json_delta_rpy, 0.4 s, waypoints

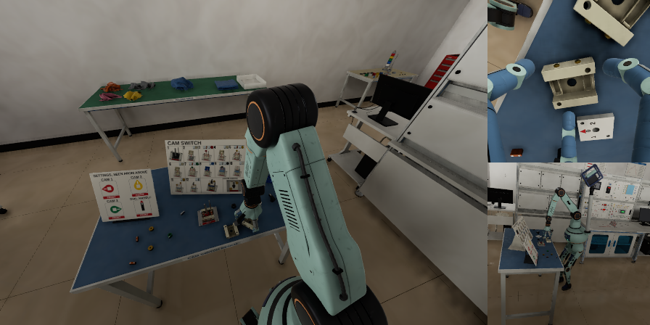R 339 -73 26, 0 0 -100, 97 -23 0, 83, tips 0 -50 146, 43 25 147, -43 25 147. Base. Camera 41 164 748, 61 -41 -68, -56 -83 0

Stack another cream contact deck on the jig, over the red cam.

{"arm": {"position": {"x": 0.0, "y": -0.2, "z": -10.5}, "rotation": {"roll": -0.1, "pitch": 0.0, "yaw": 0.1}, "grip": 0.58, "thumb": {"thumb_x": 0.0, "thumb_y": 2.4, "thumb_z": 0.0}, "index": {"index_x": -1.8, "index_y": -0.9, "index_z": 0.0}, "middle": {"middle_x": 1.8, "middle_y": -0.9, "middle_z": 0.0}}, "base": {"forward": 0.1, "left": 0.0, "turn_left": 0.0}}
